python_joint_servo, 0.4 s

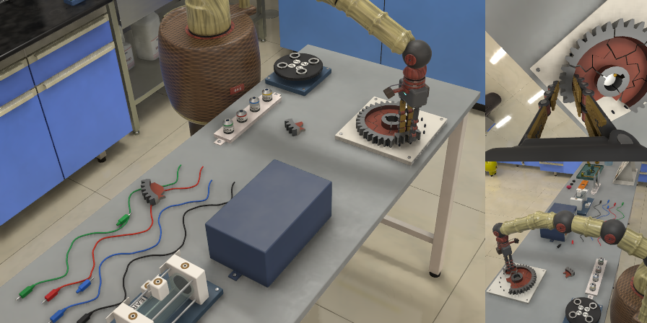R joints -19 68 11 37 -1 64 -57, 823 264 61, 0 -1 -100, -97 24 0, 29. Torso joints 403. Base. Camera 2020 -985 1304, -69 37 -62, 52 85 -7
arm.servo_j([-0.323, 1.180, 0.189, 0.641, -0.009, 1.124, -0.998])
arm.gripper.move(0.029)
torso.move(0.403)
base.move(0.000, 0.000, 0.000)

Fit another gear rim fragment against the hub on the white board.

arm.servo_j([-0.323, 1.197, 0.186, 0.630, -0.009, 1.122, -0.998])
arm.gripper.move(0.025)
